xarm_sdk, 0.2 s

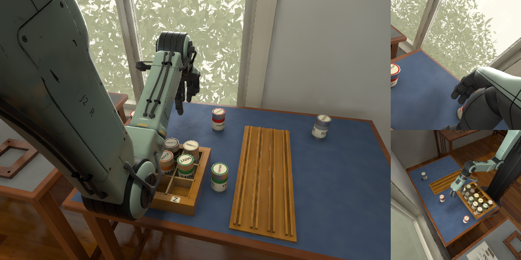R 597 133 183, 0 1 -100, 97 25 0, 58, tips 19 17 149, 31 94 150, 8 95 150, -14 49 79. Base. Camera -22 -220 622, 71 35 -61, 43 -90 -3
arm.set_servo_cartesian([596.5, 133.0, 183.3, -180.0, -0.5, 104.5])
arm.set_gripper_position(428)
arm.move_thumb(19.5, 17.5, 148.8)
arm.move_index(30.9, 94.3, 150.5)
arm.move_middle(8.4, 94.9, 150.2)
arm.move_ring(-13.6, 48.6, 79.3)
base.move(0.0, 0.0, 0.0)

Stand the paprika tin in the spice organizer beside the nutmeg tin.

arm.set_servo_cartesian([638.7, 108.7, 171.2, -180.1, 0.2, 95.5])
arm.set_gripper_position(430)
arm.move_thumb(19.6, 17.2, 148.8)
arm.move_index(30.9, 94.5, 150.5)
arm.move_middle(8.4, 95.0, 150.1)
arm.move_ring(-13.7, 48.8, 79.2)
base.move(0.1, 0.0, 0.0)
